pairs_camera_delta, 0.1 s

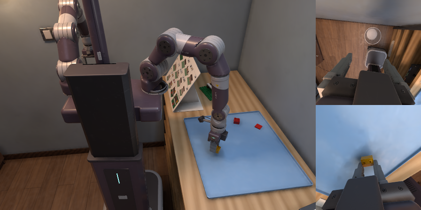R 275 204 1084, 4 79 61, -53 53 -66, 30. L -420 -256 1470, 4 79 62, 100 -2 -3, 94. Base. Camera 886, -4 -79 -62

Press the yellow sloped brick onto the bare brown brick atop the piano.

R: position x=+18 y=-34 z=+20 rotation rx=+0.2 ry=-6.8 rz=-5.1 grip=-10 | L: position x=+0 y=+0 z=+1 rotation rx=-0.1 ry=+0.0 rz=+0.0 | base forward=+0 left=+0 turn_left=+0.0
